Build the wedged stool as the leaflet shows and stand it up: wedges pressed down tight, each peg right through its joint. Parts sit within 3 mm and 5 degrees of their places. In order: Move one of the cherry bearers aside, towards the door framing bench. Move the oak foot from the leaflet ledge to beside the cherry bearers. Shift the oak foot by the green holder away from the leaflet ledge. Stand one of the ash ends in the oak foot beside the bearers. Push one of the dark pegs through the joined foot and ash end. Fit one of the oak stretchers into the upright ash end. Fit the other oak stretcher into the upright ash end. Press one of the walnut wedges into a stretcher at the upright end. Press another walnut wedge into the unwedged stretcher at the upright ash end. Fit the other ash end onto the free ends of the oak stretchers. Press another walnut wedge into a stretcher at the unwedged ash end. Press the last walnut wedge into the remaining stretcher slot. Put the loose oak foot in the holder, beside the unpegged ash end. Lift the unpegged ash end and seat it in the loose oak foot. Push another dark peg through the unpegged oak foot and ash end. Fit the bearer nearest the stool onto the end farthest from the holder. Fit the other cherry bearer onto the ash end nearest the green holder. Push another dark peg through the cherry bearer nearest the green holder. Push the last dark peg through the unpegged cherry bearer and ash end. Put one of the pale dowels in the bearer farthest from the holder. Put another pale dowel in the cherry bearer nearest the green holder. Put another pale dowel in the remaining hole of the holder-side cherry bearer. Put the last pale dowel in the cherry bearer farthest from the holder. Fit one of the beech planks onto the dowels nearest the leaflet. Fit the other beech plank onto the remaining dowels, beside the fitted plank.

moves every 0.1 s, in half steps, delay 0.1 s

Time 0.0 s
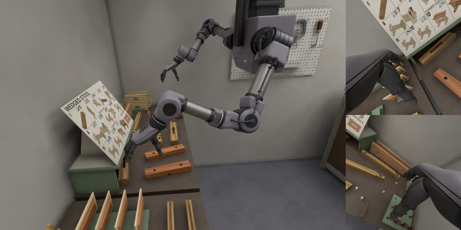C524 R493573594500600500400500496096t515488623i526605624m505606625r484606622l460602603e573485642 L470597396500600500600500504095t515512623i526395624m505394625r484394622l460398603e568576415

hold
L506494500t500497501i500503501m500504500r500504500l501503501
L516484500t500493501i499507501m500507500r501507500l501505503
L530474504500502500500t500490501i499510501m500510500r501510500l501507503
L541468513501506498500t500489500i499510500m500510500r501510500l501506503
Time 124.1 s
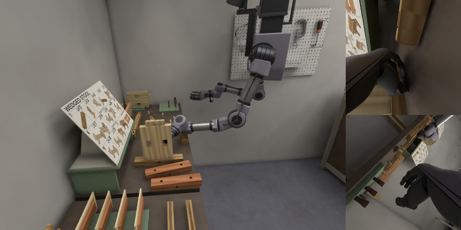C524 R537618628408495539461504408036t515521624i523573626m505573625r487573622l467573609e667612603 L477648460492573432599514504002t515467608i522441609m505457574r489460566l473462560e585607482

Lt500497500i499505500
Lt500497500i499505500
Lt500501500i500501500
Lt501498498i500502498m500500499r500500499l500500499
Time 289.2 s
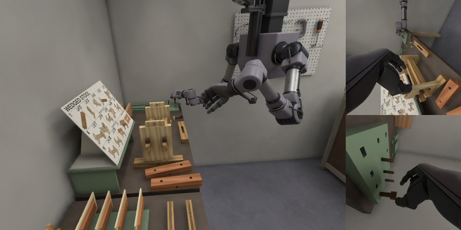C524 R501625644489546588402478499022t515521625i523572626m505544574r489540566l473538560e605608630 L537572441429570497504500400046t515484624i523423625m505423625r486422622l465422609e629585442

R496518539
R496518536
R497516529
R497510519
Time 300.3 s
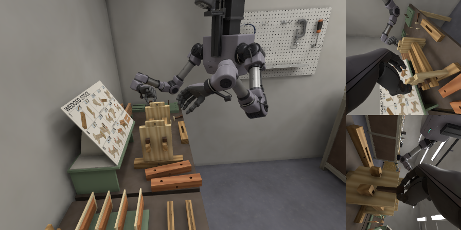C524 R462592526508537408597476499005t515533624i522561625m505545562r488543555l472540551e497595613 L513572442431570481527500404046t515484624i523423625m505423625r486422622l465422609e601585463

R503508481
hold
hold
hold
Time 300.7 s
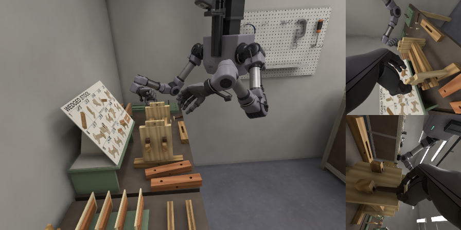C524 R462593523508537408597476499005t515533624i522561625m505545562r488543555l472540551e498595610 L513572442431570481527500404046t515484624i523423625m505423625r486422622l465422609e601585463

R500502497
R500502494
R501502493
R501504493499500502500
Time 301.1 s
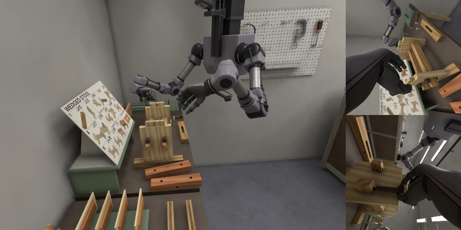C524 R462594522508537408597476499005t515533624i522561625m505545562r488543555l472540551e498595609 L513572442431570481527500404046t515484624i523423625m505423625r486422622l465422609e601585463

hold
hold
R500504500
R500508500
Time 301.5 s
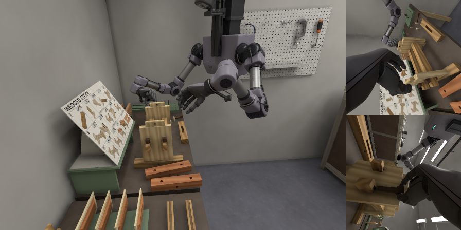C524 R462594521508537407597477499005t515533624i522561625m505545562r488543555l472540551e498595608 L513572442431570481527500404046t515484624i523423625m505423625r486422622l465422609e601585463

R500512500
R500512500
R500510497
R500510497
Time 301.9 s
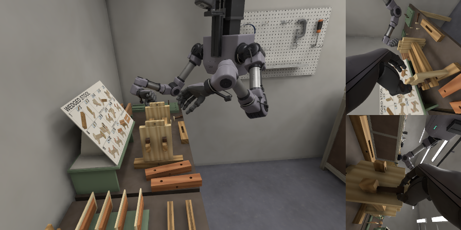C524 R462597521508537407597477499005t515533624i522561625m505545562r488543555l472540551e499596608 L513572442431570481527500404046t515484624i523423625m505423625r486422622l465422609e601585463

R501510498
R500510500
R500512500
R498510499t505522492i498481493
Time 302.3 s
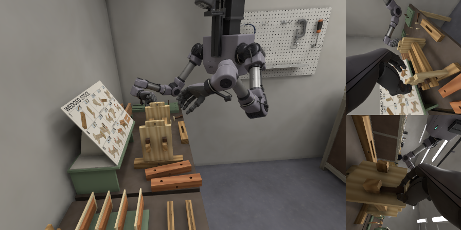C524 R462599521508537407597477499005t515533624i522561625m505545562r488543555l472540551e499596608 L513572442431570481527500404046t515484624i523423625m505423625r486422622l465422609e601585463

R500510497
R501510498
R500512500
R500512500
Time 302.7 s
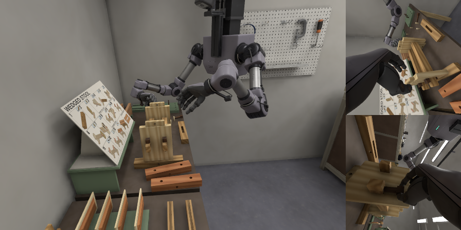C524 R462602520508537407597477499005t515533624i522561625m505545562r488543555l472540551e500596607 L513572442431570481527500404046t515484624i523423625m505423625r486422622l465422609e601585463

R500510497
R500510497
R500510500
R500510500
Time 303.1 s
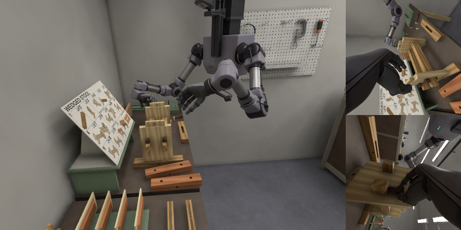C524 R462604520508537407597477499005t516533624i522561625m505545562r488543555l472540551e500597607 L513572442431570481527500404046t515484624i523423625m505423625r486422622l465422609e601585463

R500512500
R500510500
R500510500
R500508500
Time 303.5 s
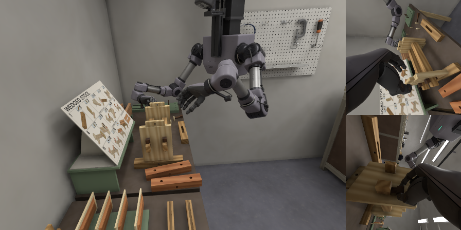C524 R462606520508537407597477499005t515533624i522561625m505545562r488543555l472540551e500597606 L513572442431570481527500404046t515484624i523423625m505423625r486422622l465422609e601585463

hold
R500502500
hold
hold
hold
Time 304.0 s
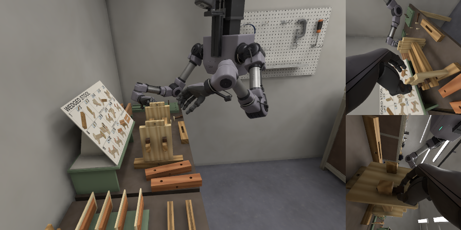C524 R462607520508537407597477499005t515533624i522561625m505545562r488543555l472540551e501597606 L513572442431570481527500404046t515484624i523423625m505423625r486422622l465422609e601585463

R500502497
R500504497500498500500
R501506498
R501508498500496500500
R500510497
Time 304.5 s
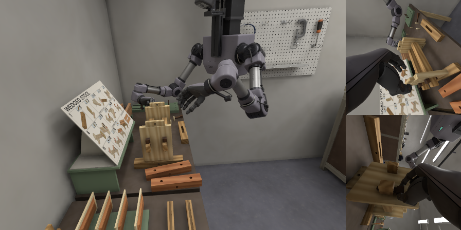C524 R462608520509537408597477500005t515533624i522561625m505545562r488543555l472540551e500596605 L513572442431570481527500404046t515484624i523423625m505423625r486422622l465422609e601585463

R500508497501498498500
R500508497501498498500
R500508497500498500500
R501506498
